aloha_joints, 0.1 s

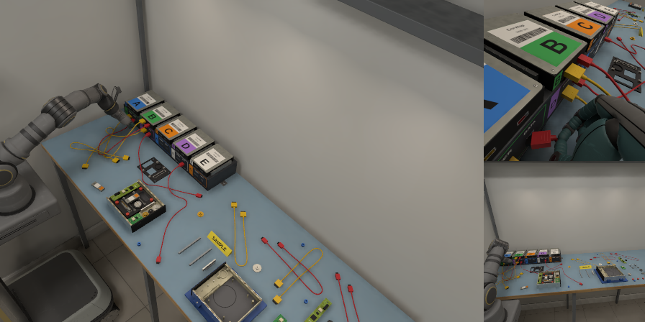R joints 4 60 43 74 102 -66 -22, 619 134 34, 43 26 -87, 6 -97 -25, 0, tips 15 32 90, 16 42 92, 6 38 53. Torso joints 564. Base. Camera -26 -1078 1203, 54 45 -72, 71 -70 10
[0.071, 1.053, 0.750, 1.292, 1.780, -1.148, -0.377, 0.00, 0.015, 0.032, 0.090, 0.016, 0.042, 0.092, 0.006, 0.038, 0.053, 0.564, 0.000, 0.000, 0.000]

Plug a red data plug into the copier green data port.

[0.075, 1.045, 0.751, 1.307, 1.780, -1.147, -0.371, 0.00, 0.015, 0.037, 0.088, 0.017, 0.037, 0.089, 0.006, 0.038, 0.053, 0.564, 0.000, 0.000, 0.000]
